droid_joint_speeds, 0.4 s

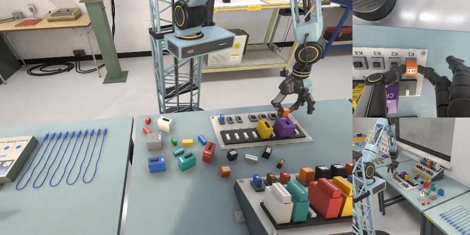R joints -7 39 14 116 -13 23 -40, 621 196 49, 3 7 -100, 35 93 8, 20, tips 0 -22 174, 30 95 176, 0 21 177, -30 95 176. Torso joints 518. Camera 964 -509 585, -67 30 -68, 44 90 -3

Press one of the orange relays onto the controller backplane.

[0.01, -0.02, 0.01, 0.01, 0.00, 0.01, 0.00, 0.85, 0.000, -0.076, 0.036, 0.000, 0.000, 0.000, 0.000, 0.113, 0.064, 0.000, 0.000, 0.000, 0.000]
